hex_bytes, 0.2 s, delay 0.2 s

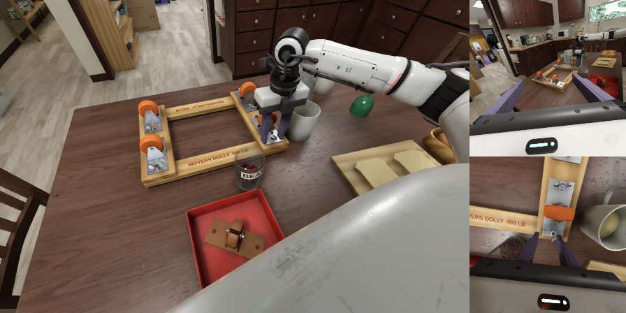R 116 426 430, 0 100 0, 94 0 33, 46. L -478 196 78, 53 17 83, 84 1 -54, 128. Base. Head -29 50. Camera 504, 0 77 64, 100 0 0

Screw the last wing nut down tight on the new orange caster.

82C75A80D800800800A42800800800800800800000800800800800800
